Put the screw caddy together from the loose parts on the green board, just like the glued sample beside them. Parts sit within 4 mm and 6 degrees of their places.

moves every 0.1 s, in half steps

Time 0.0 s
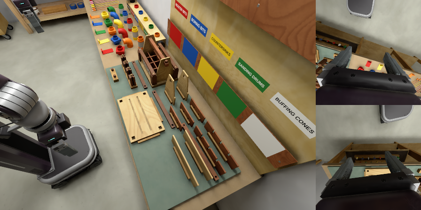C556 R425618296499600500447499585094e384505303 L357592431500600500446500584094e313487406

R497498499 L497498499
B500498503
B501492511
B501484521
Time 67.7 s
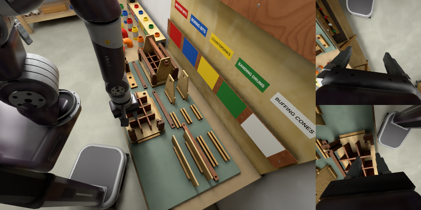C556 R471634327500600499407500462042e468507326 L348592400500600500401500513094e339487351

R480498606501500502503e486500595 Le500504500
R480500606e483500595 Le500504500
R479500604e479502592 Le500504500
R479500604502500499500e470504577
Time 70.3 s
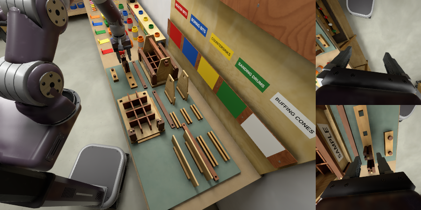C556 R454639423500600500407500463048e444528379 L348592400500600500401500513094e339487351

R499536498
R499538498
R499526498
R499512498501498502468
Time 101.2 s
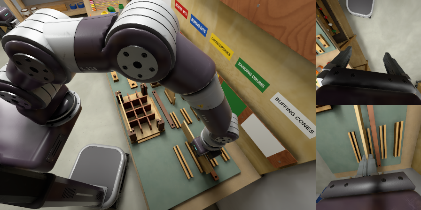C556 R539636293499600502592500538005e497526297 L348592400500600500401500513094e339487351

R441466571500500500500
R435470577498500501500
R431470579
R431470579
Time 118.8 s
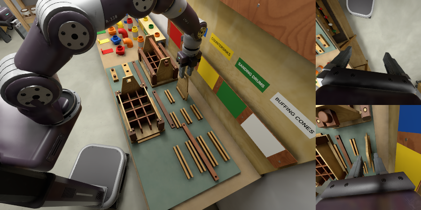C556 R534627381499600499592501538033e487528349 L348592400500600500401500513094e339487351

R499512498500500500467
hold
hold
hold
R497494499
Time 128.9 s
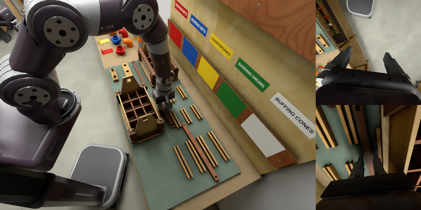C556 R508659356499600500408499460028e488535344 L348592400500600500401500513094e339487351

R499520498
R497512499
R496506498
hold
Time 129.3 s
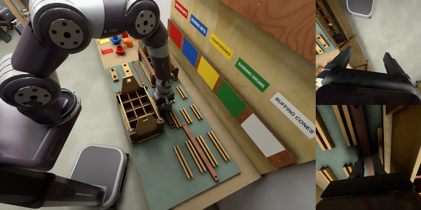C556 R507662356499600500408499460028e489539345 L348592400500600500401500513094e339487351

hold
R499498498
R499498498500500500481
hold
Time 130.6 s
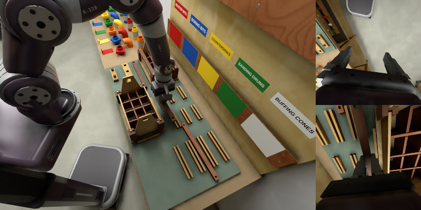C556 R506641355500600500408500460019e481520341 L348592400500600500401500513094e339487351

R449408482
R439410476500502500500
R438412475
R436422476
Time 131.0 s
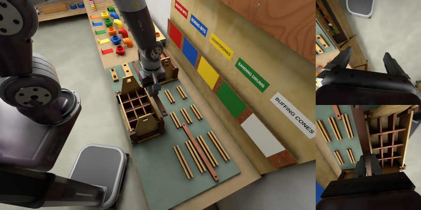C556 R494622351501600500408501461019e467502334 L348592400500600500401500513094e339487351

R433442475
R423464470
R408478465499502503500
R403486463
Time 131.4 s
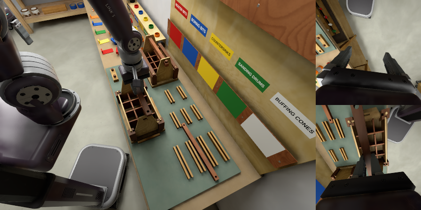C556 R478613345500600500408500461019e453493328 L348592400500600500401500513094e339487351

R409492466e454478482 Le500502500
R427508472
R451530481
R475550490
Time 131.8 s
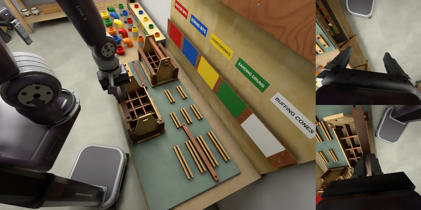C556 R463615339500600500408500461019e448491326 L348592400500600500401500513094e339487351

R491562496e536548532 Le499500498
R497566499e535556530 Le501500502
R499564498e545556538
R499550498e545546538
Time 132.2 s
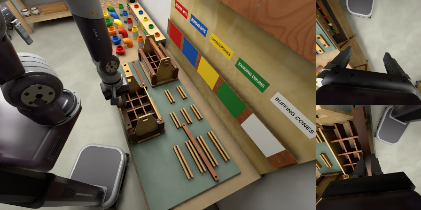C556 R462629339499600499408499461019e457502334 L348592400500600500401500513094e339487351

R499532498e531530528
R499514498e517516516
R499506498
hold
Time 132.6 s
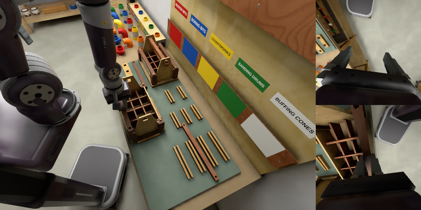C556 R462634339500600500408499461019e462507339 L348592400500600500401500513094e339486352

hold
hold
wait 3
R499506498
R499512498
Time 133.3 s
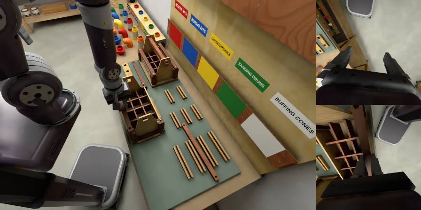C556 R462635339500600500408500461019e462508339 L348592400500600500401500513094e339486352

R499512498
R500508500
R500508500
R497508499
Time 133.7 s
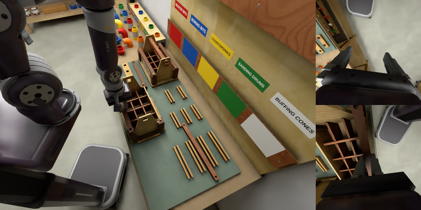C556 R462637339500600500408500461019e464510340 L348592400500600500401500513094e339486352

R497508499
R499508498
R499508498
R499506498
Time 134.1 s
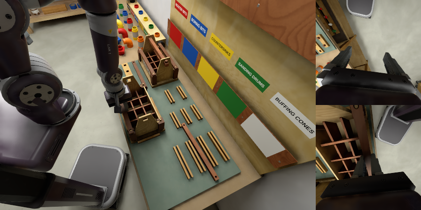C556 R462640339499600500408499461019e465513341 L348592400500600500401500513094e339486352

hold
R499500498
hold
hold
R499498498500500500513
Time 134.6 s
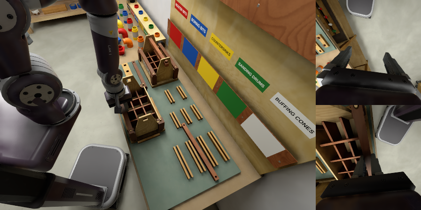C556 R462640339500600500408500461019e465513341 L348592400500600500401500513094e339486352

hold
hold
hold
R499496498
R497476499
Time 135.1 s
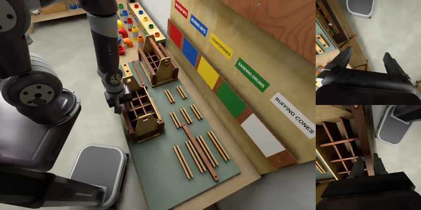C556 R462640339500600500408499461032e465513341 L348592400500600500401500513094e339486352

R499454505
R501438528e462442491 Le500502500
R503432552502500499500e457438503 Le500504500
R506434571
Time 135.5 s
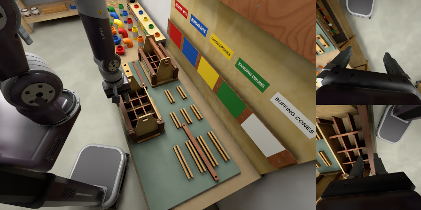C556 R462628345500600500408500461032e457501340 L348592400500600500401500513094e339487352

R508440586502500499503
R509444591
R507450587503500501500
R506468579
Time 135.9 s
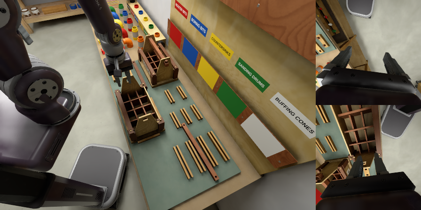C556 R464617363501600501408501462035e449494341 L348592400500600500401500513094e339487351

R507486573503500501500
R506502567
R505516562503500498500
R507538569
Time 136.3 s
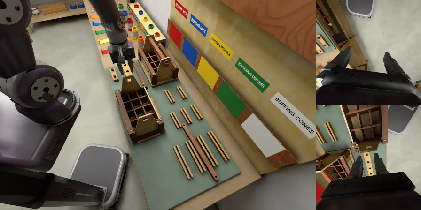C556 R466617378502600502408502462035e449498348 L348592400500600500401500513094e339487351

R507558573
R510570578501500495500
R509572579500500493503
R507572580501502495500
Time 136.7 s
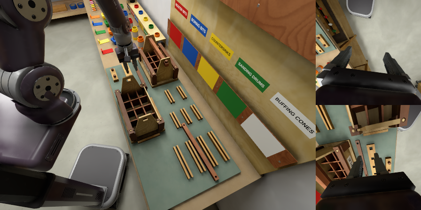C556 R468631394504600501408504462038e452512363 L348592400500600500401500513094e339487351

R509570579502502496500
R509570579504500495500
R507570577
R508566563
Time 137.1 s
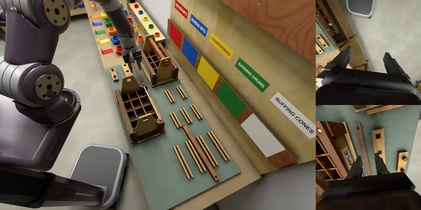C556 R470646412507600502408507462038e453530376 L348592400500600500401500513094e339487351

R507558545503500498500
R502538522
R500520507
hold
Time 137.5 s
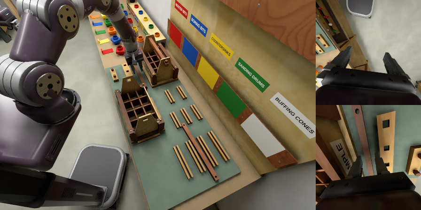C556 R471655418508600502408508462038e453540380 L348592400500600500401500513094e339486351

R499502498
hold
hold
hold
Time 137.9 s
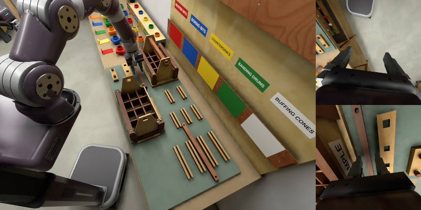C556 R471656418508600503408508462038e453541380 L348592400500600500401500513094e339487351

R499510498
R499522498
R499526498
R499522498
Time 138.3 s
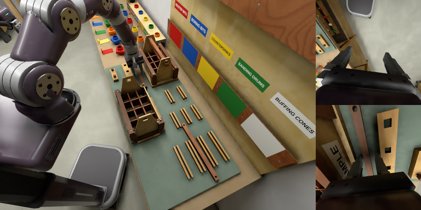C556 R471660418508600503408508462038e453544380 L348592400500600500401500513094e339487351

R499512498
R498506497
hold
hold
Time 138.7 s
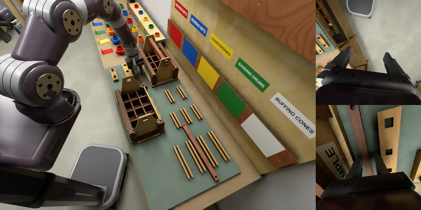C556 R471662418508600503408508462038e453546381 L348592400500600500401500513094e339487351

R499498498500500500471
hold
hold
hold
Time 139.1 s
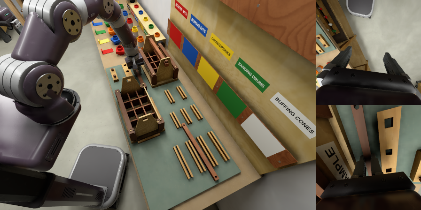C556 R471662418508600503408508462019e453546381 L348592400500600500401500513094e339487351

R499494498
R499476498
R499452498
R499428498
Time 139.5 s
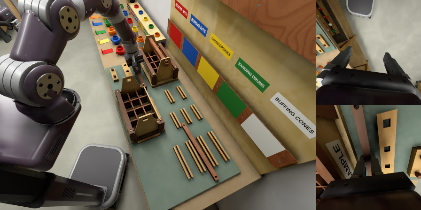C556 R471655418508600503408508462019e453542380 L348592400500600500401500513094e339487351

R499414498
R501410497
R502414492
R508432474
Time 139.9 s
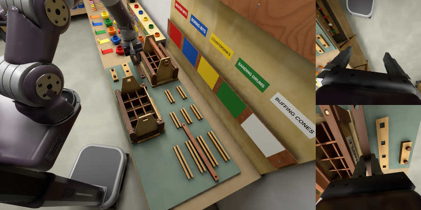C556 R471637417508600503408509462019e452527375 L348592400500600500401500513094e339487351

R516452453498500501500
R523472427498500504500
R531484406
R534490395498500504500
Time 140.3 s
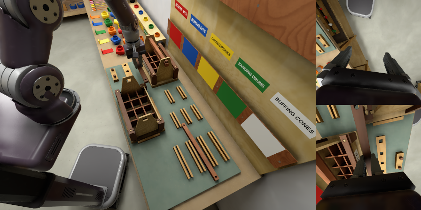C556 R477632401506600503408506462019e455517367 L348592400500600500401500513094e339487351

R535490392498500504500
R536490394498500504500
R535492392498500504500
R535492392498498504500
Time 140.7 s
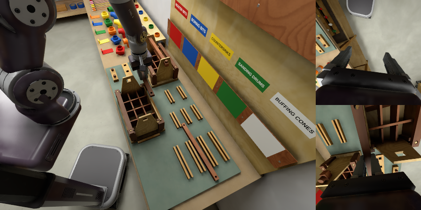C556 R484630378502600502408503462019e463510355 L348592400500600500401500513094e339487351

R535490392497498502500
R534490395497500502500
R531494401495500503500
R526508421
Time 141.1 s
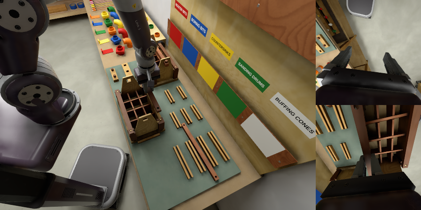C556 R491629358499600501408500461019e470507342 L348592400500600500401500513094e339487351

R518520445
R509524469
R503518486
R500510496
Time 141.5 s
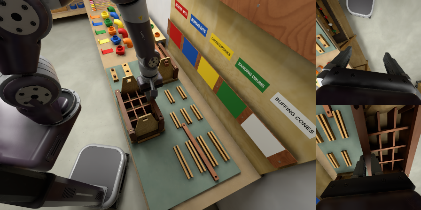C556 R493634352499600500408499461019e474510340 L348592400500600500401500513094e339487351

R499504498
hold
hold
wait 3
R497506499
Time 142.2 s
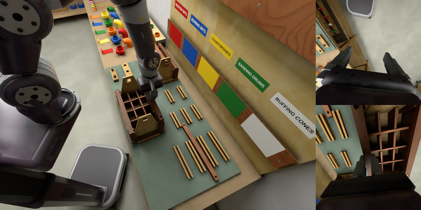C556 R493634352500600500408500461019e475511340 L348592400500600500401500513094e339487351

R496514498
R498514497
R499508498
R499506498
